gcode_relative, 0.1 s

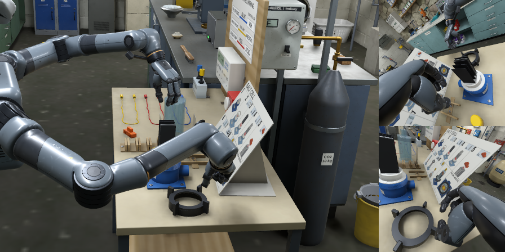R 640 -275 962, -21 30 -93, 82 57 0, 7, tips 17 30 107, 25 62 109, 6 44 75, -13 40 67. L 616 73 1100, 2 -4 -100, -46 89 -5, 25, tips 16 -26 124, 25 -67 124, 6 -67 125, -13 -41 66. Camera 24 -1535 1744, 36 84 -39, 93 -37 6

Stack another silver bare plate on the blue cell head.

T1 G91 G1 X0.0 Y0.1 Z0.0 A0.0 B0.0 C0.0 S6.9
T2 G91 G1 X3.8 Y17.2 Z-6.6 A0.5 B0.1 C5.8 S25.0
